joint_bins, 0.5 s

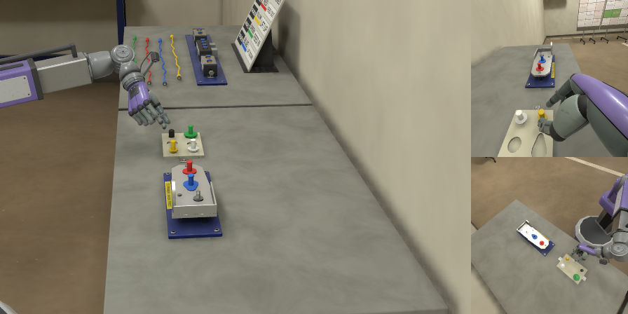R joints -38 98 121 -52 -85 132, 678 282 89, 65 10 -75, 16 -99 0, 9, tips 15 28 122, 15 67 123, 6 36 87, -9 32 78, -18 32 70. Torso joints 498. Base. Camera 1394 -1436 797, -26 88 -40, 96 29 2

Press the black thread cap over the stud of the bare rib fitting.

100 122 159 125 91 162 23 128 128 128 128 128 128 128 128 128 128 128 128 128 128 128 128 128 128 128
